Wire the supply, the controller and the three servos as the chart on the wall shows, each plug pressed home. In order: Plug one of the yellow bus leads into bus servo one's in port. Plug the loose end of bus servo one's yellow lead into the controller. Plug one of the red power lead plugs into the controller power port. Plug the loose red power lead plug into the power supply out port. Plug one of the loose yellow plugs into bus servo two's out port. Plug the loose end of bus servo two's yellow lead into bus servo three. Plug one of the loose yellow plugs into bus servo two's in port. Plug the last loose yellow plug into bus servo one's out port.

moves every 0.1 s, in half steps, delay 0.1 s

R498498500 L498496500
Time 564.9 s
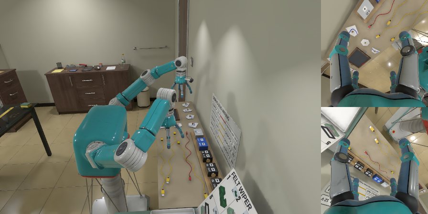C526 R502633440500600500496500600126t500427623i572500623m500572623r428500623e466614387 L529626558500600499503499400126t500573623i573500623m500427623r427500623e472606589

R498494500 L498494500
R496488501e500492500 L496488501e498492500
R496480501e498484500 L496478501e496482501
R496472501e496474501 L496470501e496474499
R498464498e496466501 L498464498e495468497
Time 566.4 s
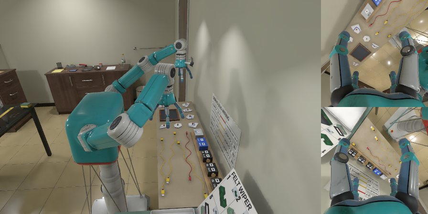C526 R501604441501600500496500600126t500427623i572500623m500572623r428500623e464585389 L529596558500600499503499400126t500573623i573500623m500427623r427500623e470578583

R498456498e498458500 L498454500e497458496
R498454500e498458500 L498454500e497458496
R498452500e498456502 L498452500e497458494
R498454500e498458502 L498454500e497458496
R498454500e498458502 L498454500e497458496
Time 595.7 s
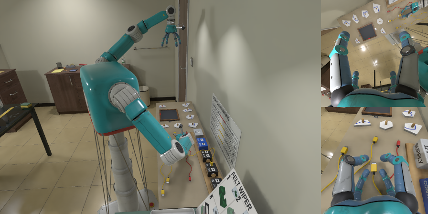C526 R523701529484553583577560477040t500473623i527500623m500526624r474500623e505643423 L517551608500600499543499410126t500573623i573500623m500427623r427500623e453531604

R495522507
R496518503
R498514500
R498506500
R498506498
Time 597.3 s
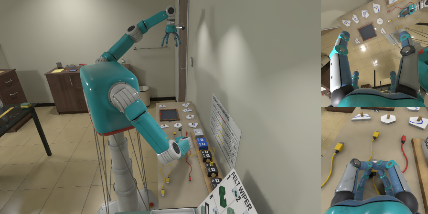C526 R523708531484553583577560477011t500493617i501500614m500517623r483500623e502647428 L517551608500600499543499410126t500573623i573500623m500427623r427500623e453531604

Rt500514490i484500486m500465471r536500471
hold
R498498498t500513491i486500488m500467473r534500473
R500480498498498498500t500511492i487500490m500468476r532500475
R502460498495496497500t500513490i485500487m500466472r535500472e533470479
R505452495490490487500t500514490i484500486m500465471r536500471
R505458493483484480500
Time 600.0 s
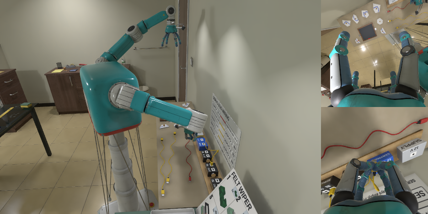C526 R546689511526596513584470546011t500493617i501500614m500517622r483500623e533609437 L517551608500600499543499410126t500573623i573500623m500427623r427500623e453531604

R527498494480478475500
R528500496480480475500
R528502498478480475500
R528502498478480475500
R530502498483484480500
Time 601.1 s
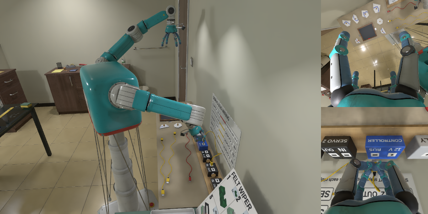C526 R560691510553585501558463572011t500493617i501500614m500517622r483500623e534609447 L517551608500600499543499410126t500573623i573500623m500427623r427500623e453531604

hold
R498496498
hold
R498500498502500498500
R498504500501500494500
R496508503501502492500e497506510
R498508502503502490500
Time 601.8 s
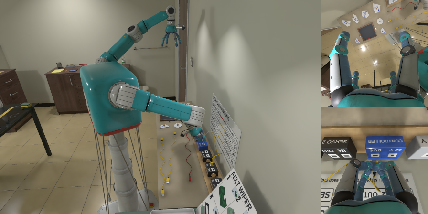C526 R560692510555583501557461572011t500493617i501500614m500517622r483500623e533610448 L517551608500600499543499410126t500573623i573500623m500427623r427500623e453531604

R498506502
R498506500
R500504500500500498500
R498502498
R498504498
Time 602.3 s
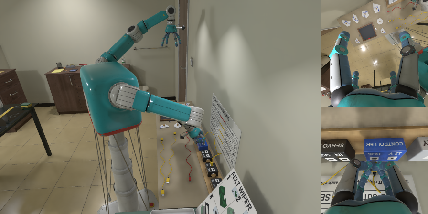C526 R560695511559581502556458571011t500493617i501500614m500517622r483500623e532612449 L517551608500600499543499410126t500573623i573500623m500427623r427500623e453531604

R498508500
R498512500
R496514499
R496518499
R495520497
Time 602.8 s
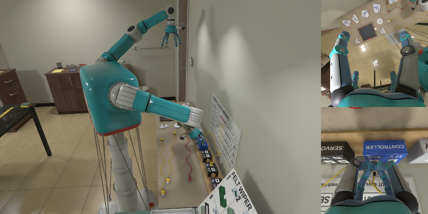C526 R560697511560580502556457571011t500493617i501500614m500517622r482500623e531614450 L517551608500600499543499410126t500573623i573500623m500427623r427500623e453531604

R497516496
hold
R496510499
R496504499
R498498498
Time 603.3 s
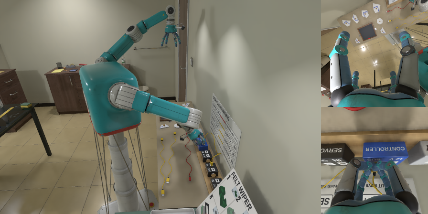C526 R560698511560580502555456571011t500493617i501500614m500517622r482500623e531614450 L517551608500600499543499410126t500573623i573500623m500427623r427500623e453531604

R498496498
hold
R498496498
hold
hold
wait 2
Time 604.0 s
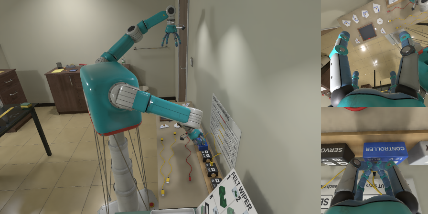C526 R560698511559581502556458571011t500493617i501500614m500517622r482500623e531614449 L517551608500600499543499410126t500573623i573500623m500427623r427500623e453531604

hold
R498496498
hold
hold
hold
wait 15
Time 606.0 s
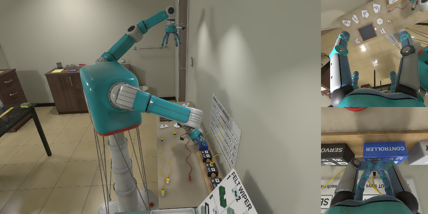C526 R560698511559581502556458571011t500493617i501500614m500517622r482500623e531614449 L517551608500600499543499410126t500573623i573500623m500427623r427500623e453531604

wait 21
R498498498t500512491i487500489m500468475r533500474
Rt500501498i500500499m500481488r520500487
Rt500488504i517500507m500499498r501500498
Rt500484506i523500509m500507501r494500501
R498496498m500508501r493500501
R498494498t500490504i512500504m500507501r493500501
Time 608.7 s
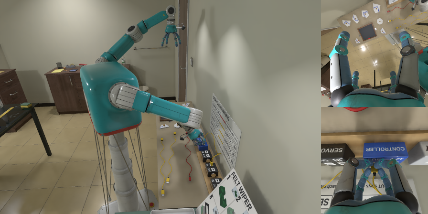C526 R560698511559581502556458571023t500485620i515500621m500520622r480500623e531614449 L517551608500600499543499410126t500573623i573500623m500427623r427500623e453531604

R492494499t500490503i508500502m500504501r496500500
R486492498t500490503i507500502m500500501r499500500
R478486499t500490503i506500502m500499500r501500500
R467480499i502500501
R460468500t500497501i499500500e506486497
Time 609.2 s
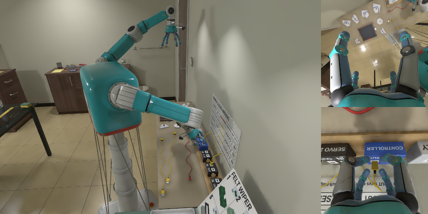C526 R557695510559581502556458571038t500473624i526500624m500525623r475500623e532613448 L517551608500600499543499410126t500573623i573500623m500427623r427500623e453531604

R456462502502502502500t500502499i499500499e506486497
R465472509511510509500t500504499e503492495
R476486516518518516500
R481492521523522517500
R481492521525522519500
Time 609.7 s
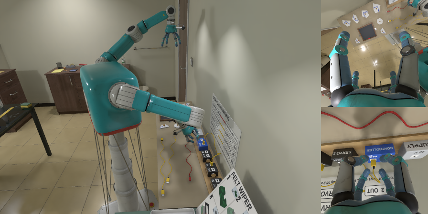C526 R548690512554584504563456564036t500474623i525500623m500524623r476500623e533611447 L517551608500600499543499410126t500573623i573500623m500427623r427500623e453531604

R481492521525522519500
R483492521523522519500
R483492521523522519500
R482492519525522517500
R482494519525522517500
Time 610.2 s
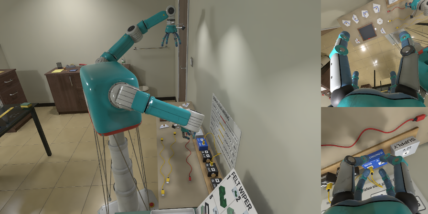C526 R543689518540591513582459539036t500475623i525500623m500524623r476500623e531615444 L517551608500600499543499410126t500573623i573500623m500427623r427500623e453531604

R483494521525522519500
R485492520523522519500
R485494522523522519500e493512491
R485494524525522517500e493512491
R485494522525522517500
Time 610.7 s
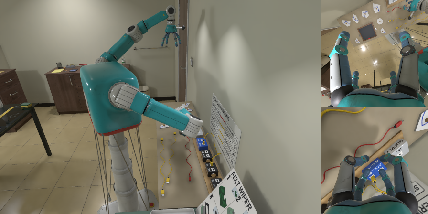C526 R538688525526592528595470509036t500475623i525500623m500524623r476500623e529620440 L517551608500600499543499410126t500573623i573500623m500427623r427500623e453531604

R487494522525520519500
R487496524525520519500
R489496526523522517500
R493496525523522517500
R495496525525522519500
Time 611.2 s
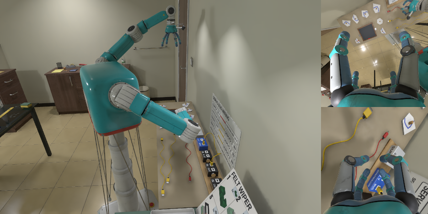C526 R535687532518588544598488484036t500475623i525500623m500524623r476500623e525626437 L517551608500600499543499410126t500573623i573500623m500427623r427500623e453531604

R495496525525522519500
R499498524525522519500
R502500526525522517500
R504500526523522517500
R508500525523522519500
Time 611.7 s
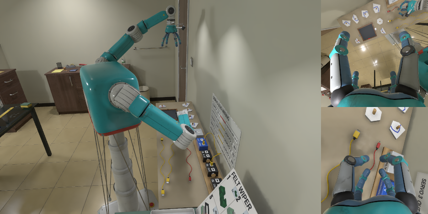C526 R535688540513579560593512464036t500475623i525500623m500524623r476500623e519633437 L517551608500600499543499410126t500573623i573500623m500427623r427500623e453531604

R510500525525522519500
R509502523525522517500e480522505
R509504523525522517500
R511506523525522517500
R509508521523522519500
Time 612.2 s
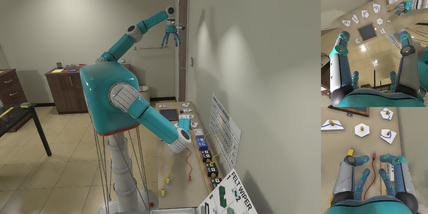C526 R538689547513567573579537451036t500475623i525500623m500524623r476500623e513640439 L517551608500600499543499410126t500573623i573500623m500427623r427500623e453531604

R509508521523522519500
R507512521525522517500
R507518519522520515500
R506524517513512508500
R504526518
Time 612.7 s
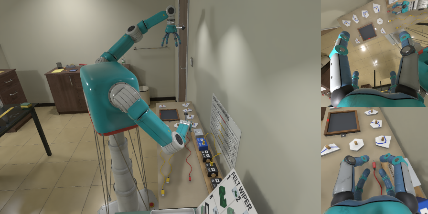C526 R540692553518554582562558448036t500475623i525500623m500524623r476500623e506645443 L517551608500600499543499410126t500573623i573500623m500427623r427500623e453531604

R502516512500500500500
hold
hold
R498496498
hold
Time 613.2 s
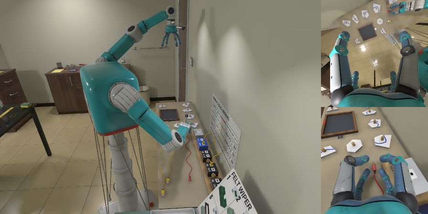C526 R541696555519553583561560448036t500475623i525500623m500524623r476500623e506645446 L517551608500600499543499410126t500573623i573500623m500427623r427500623e453531604

hold
R501512510
R501526518
R501530520500498500500
R500528516
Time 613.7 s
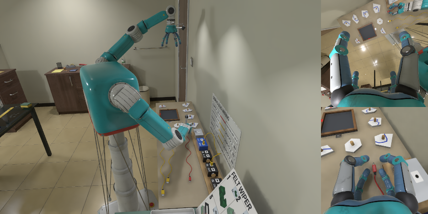C526 R541701558518553583561560448036t500475623i525500623m500524623r476500623e507644450 L517551608500600499543499410126t500573623i573500623m500427623r427500623e453531604

R499524510
R499522504
R500518502e533460536
R504512499
R504506497
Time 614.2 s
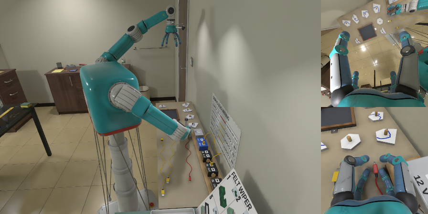C526 R542708560518553583561560449035t500475623i525500623m500523623r477500623e515635461 L517551608500600499543499410126t500573623i573500623m500427623r427500623e453531604

Rm500502500r499500500
Rm500503501r497500501
R498502498500500500500m500504501
Rr496500501
Rm500505502r496500501
Rt500505500i497500501m500499502r502500501
R495504497t500512500i489500501m500490501r511500501
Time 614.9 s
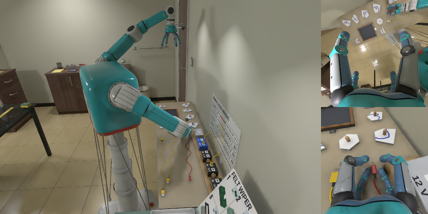C526 R542708560518553583561560448033t500476623i524500623m500522623r478500623e515634462 L517551608500600499543499410126t500573623i573500623m500427623r427500623e453531604

Rt500513500i488500500m500489500r511500500
R496502499i487500500m500494500r506500500
Rt500506499i493500499m500500499r501500499
Rt500502498i496500497m500494497r507500497
Rt500506496i491500494m500486493r515500493
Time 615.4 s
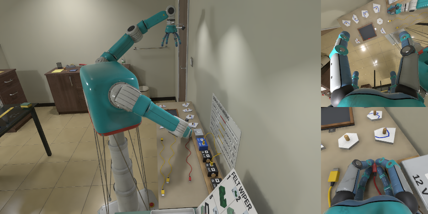C526 R542709560518553583561560448013t500489623i511500624m500516624r484500624e515634462 L517551608500600499543499410126t500573623i573500623m500427623r427500623e453531604

Rt500510493i485500489m500479488r522500488
Rt500515490i479500485m500472481r529500481
Rt500515490i479500484m500469478r532500477
Rt500515489i479500484m500468476r533500475
R496496501t500513491i482500486m500469478r531500477
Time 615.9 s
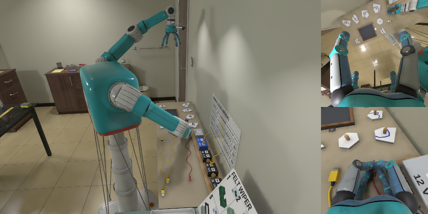C526 R542709560518553583561560448006t500494619i504500618m500514623r486500623e515634462 L517551608500600499543499410126t500573623i573500623m500427623r427500623e453531604

R490488503498498500500t500517487i478500481m500465472r535500471
R494474501t500519485i475500477m500463468r538500467e470542462
R501466494500498498500m500462467r538500466e464546457
R507464489493492491500t500519484e479526467
R503464492484484486500i475500477e505500479
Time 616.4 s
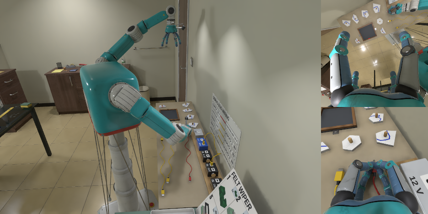C526 R541703560516555582565557449006t500495619i504500618m500513623r486500623e510642455 L517551607500600499543499410126t500573623i573500623m500427623r427500623e453531604

R503468490477480483500
R502468488477478481500t500519485
R502470484477476481500
R501472482477476481500
R501476480477476483500
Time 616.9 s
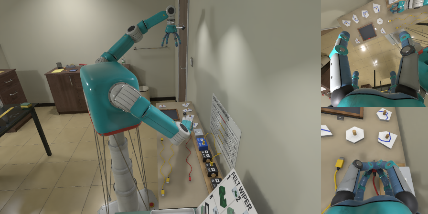C526 R542697556512568573581536454006t500495619i504500618m500513623r486500623e515637452 L517551608500600499543499410126t500573623i573500623m500427623r427500623e453531604

R501480478477476483500
R503482475477476483500
R502484473477476481500
R500486472475476481500e526464498
R502488471475476481500e524464501
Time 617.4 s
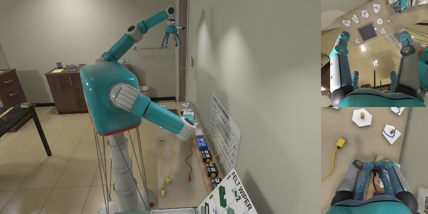C526 R543693548510581557595509470006t500495619i504500618m500513623r486500623e524627450 L517551608500600499543499410126t500573623i573500623m500427623r427500623e453531604

R502490473477476483500e520468501
R502490473477478483500
R500490474477478481500
R500490472477476481500
R502490471477476481500
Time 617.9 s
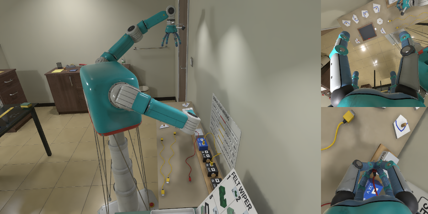C526 R544691540515590542599487493006t500495619i504500618m500513623r486500623e529619450 L517551608500600499543499410126t500573623i573500623m500427623r427500623e453531604

R502492471475476483500
R500490474475478483500
R500490474477478481500
R502490471477476481500
R504490471477476481500
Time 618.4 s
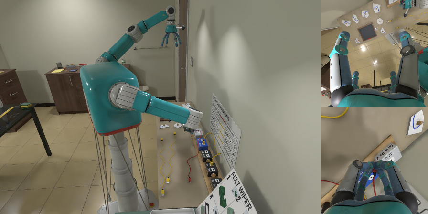C526 R546690533524594526594471519006t500495619i504500618m500513623r486500623e531613451 L517551608500600499543499410126t500573623i573500623m500427623r427500623e453531604

R506494473475476481500e510474513
R507494475475478481500
R511494478477478483500
R513496478477476483500
R517496479477476481500
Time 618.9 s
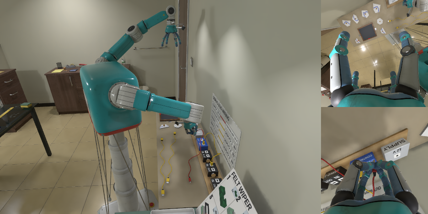C526 R549689526535593513582463543006t500495619i504500618m500513623r486500623e533609453 L517551608500600499543499410126t500573623i573500623m500427623r427500623e453531604

R520500483477476481500
R523500489477478481500
R525502492475478481500
R527502494480480485500
R530502498486486488500
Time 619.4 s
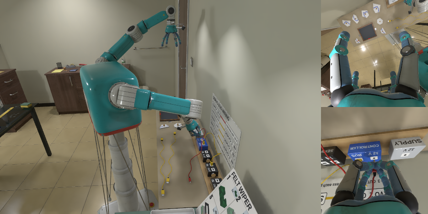C526 R556690523550586503561462569006t500495619i504500618m500513623r486500623e533606459 L517551608500600499543499410126t500573623i573500623m500427623r427500623e453531604

R522502497493492493500
R508500499
hold
hold
hold
hold
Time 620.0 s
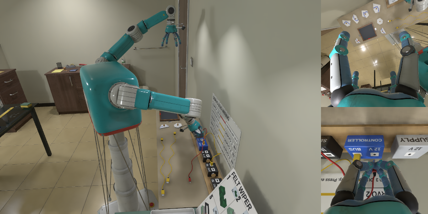C526 R560691522553585502558462572006t500495619i504500618m500513623r486500623e533606460 L517551608500600499543499410126t500573623i573500623m500427623r427500623e453531604

hold
R498498498
hold
R498498498
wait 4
R498508500501500496500
R500518502503500492500e493512509
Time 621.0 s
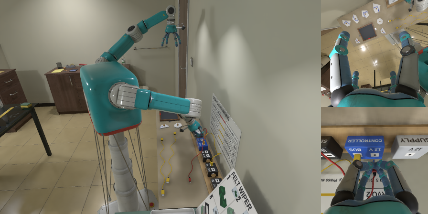C526 R560692522554584502557461572006t500495619i504500618m500513623r486500623e532607460 L517551608500600499543499410126t500573623i573500623m500427623r427500623e453531604

R498516500503500494500
R500508500
R498504500
R498502500
R498506498
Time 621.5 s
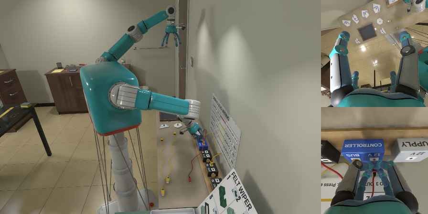C526 R560695523556583503556459572006t500495619i504500618m500513623r486500623e531609461 L517551608500600499543499410126t500573623i573500623m500427623r427500623e453531604

R498510498
R498514498
R498518498
R495520497
R495520497
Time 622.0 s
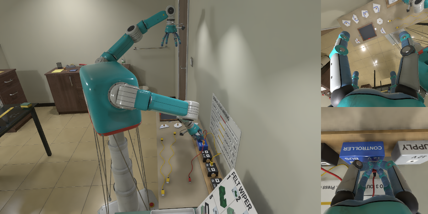C526 R560698523557582504556458571005t500495619i504500618m500513623r486500623e530611462 L517551608500600499543499410126t500573623i573500623m500427623r427500623e453531604

R498516498
hold
R498510498
R498502498
R498498498
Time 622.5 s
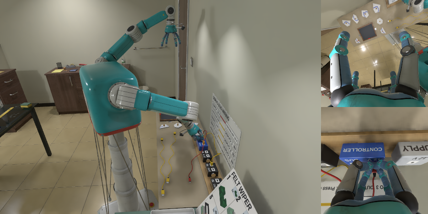C526 R560698523557582504556458571005t500495619i504500618m500513623r486500623e530611462 L517551608500600499543499410126t500573623i573500623m500427623r427500623e453531604

R498496498
hold
hold
hold
hold
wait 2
